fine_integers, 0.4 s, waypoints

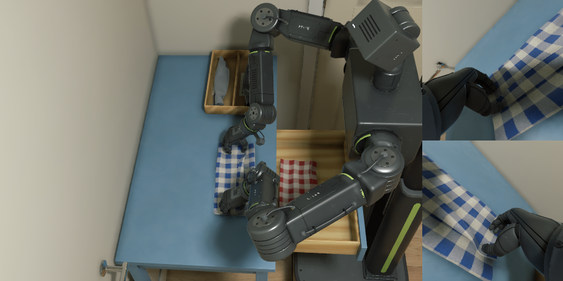R 447 -88 796, -6 0 -100, 100 3 -6, 33, tips 12 17 105, 17 63 106, 3 62 105, -11 61 102, -23 64 92. L 439 129 795, -3 0 -100, -100 -5 3, 27, tips 13 -20 104, 18 -60 105, 4 -59 105, -11 -60 102, -23 -61 92. Base. Camera 336 890 2154, 12 -60 -79, -99 -9 -8
44746,-8847,79582,-21626,-22211,620,3257,1226,1750,10490,1742,6297,10576,317,6237,10542,-1081,6148,10200,-2307,6364,9165,43927,12875,79491,22594,-21516,-365,2705,1258,-1979,10422,1811,-5969,10482,364,-5918,10506,-1066,-5960,10233,-2324,-6097,9164,0,0,0

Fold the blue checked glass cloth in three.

44378,-8953,79317,-21579,-22157,711,4276,1218,1348,10483,1740,6895,10555,318,7001,10645,-1083,6570,10201,-2312,6670,9168,43670,12861,79206,22574,-21522,-227,3995,1254,-1313,10410,1735,-6618,10465,363,-6884,10583,-1068,-6414,10232,-2327,-6559,9165,14,-7,2
